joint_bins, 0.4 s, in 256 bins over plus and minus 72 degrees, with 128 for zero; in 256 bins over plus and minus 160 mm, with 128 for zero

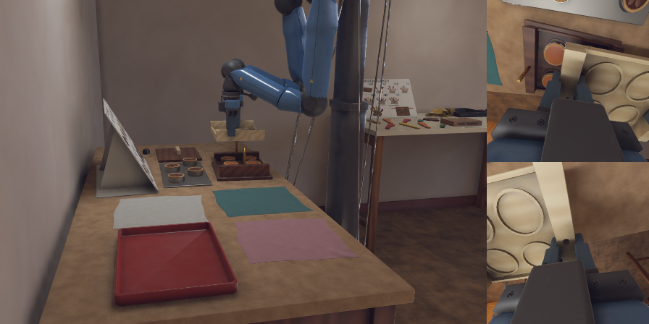R joints -15 -18 131 0 -113 14, 301 -156 156, 0 -1 -100, 2 -100 1, 26. L joints -32 -5 119 0 -114 34, 345 47 155, 0 -1 -100, 2 -100 1, 26. Torso joints 802. Base. Camera 546 1728 460, -14 -96 -24, -99 14 1

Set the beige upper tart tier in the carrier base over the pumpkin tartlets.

106 133 124 128 127 151 0 143 121 135 127 128 111 0 128 128 128 128
